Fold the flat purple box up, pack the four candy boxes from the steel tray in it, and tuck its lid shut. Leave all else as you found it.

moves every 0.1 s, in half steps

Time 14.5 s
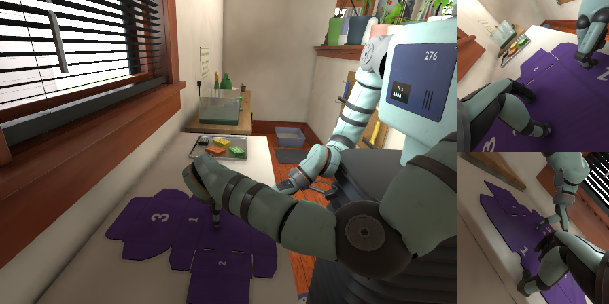C523 R531599381479598496404479482025t513514590i513565591m505537563e602573450 L496598381507600501509501400053t513494604i518428605m503430604e546549310

Lm499495503
hold
Lt500498500m500494503
hold
R496506501
R493520504 L501524498t500498500m499493503
R485522505 L503526497
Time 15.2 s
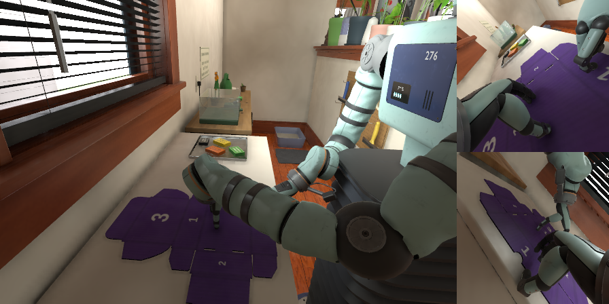C523 R530601382479598496404479482025t513514590i513565591m505537563e602573450 L496598381507600502509501400053t513494604i518428605m504430605e546549310

R472512504 L507526496t500497500
R470510505e475496501 Lm500492503
Re485496505 L503526497
R482506503t500502500 Lt503498501
R484494503t499503500 Lm502495503
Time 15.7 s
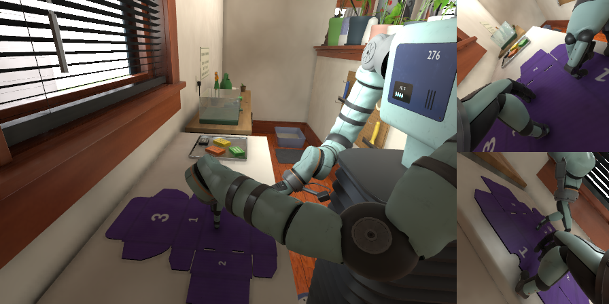C523 R527601382480598496404480482028t515510591i513565591m505537563e599572450 L497598381506600503510502400054t510493604i518428605m502425605e547550309

R482480501 Lt505498501
R480468502t498506498 Lt504498500i500501500m501497501
R476460503500500506500t497503499i500498500 Lt503491500i500506500m500503500
R470458503498500515500t497511498i501491498m500500498 Lt503482498i500512499m500507499
R468468504497500518500t499515497i502485495m500500497e481494514 Lt504476496i500515498m501510499
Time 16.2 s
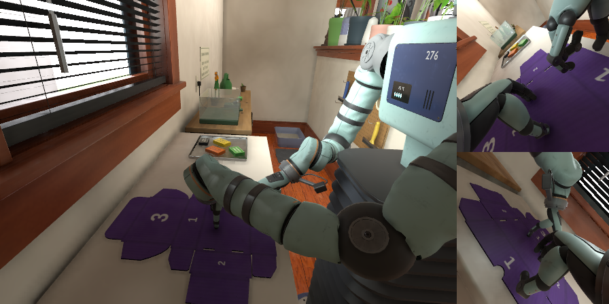C523 R523593382475597496405474482025t513512592i514563591m505537562e597572449 L496598381507600502509501400052t511493604i518433605m503423605e546549309

R466482506496500516500t502521493i504480491e478492517 Lt503480498i500507499
R462492507496500514500t501501499i500500502m500500501e477492513 Lt502487499i500499500
R456494507497500511500t500495501e474492510 Lt501495500i500493501m500508501
R456502505499500509500t500495503i498507506e472492504 Lt501500500i500492501
R457510505m500500501e473490502 Lt501502501i500494501m500505502
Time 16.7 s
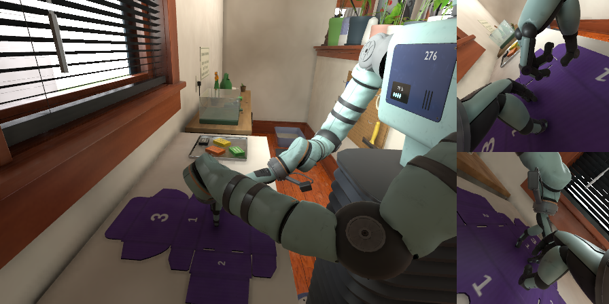C523 R512591384463593493409463483014t514520590i515556591m505537562e590570452 L496598381507600501509500400043t512486604i518435605m504425604e546549309

R464518505500500500500t500503500i500498500e477492501 Lt501503501i500495501
R473522502501500496500t500503500i500499500e480494498 Lt501503501m500503501
R484518501t500505498i501494498m500500499e487496498 Lt501504501i500497500
R492508500t500501500i500499500m500500501
R508494498501500496500t500498500i500503500 Lt501505501i500497500
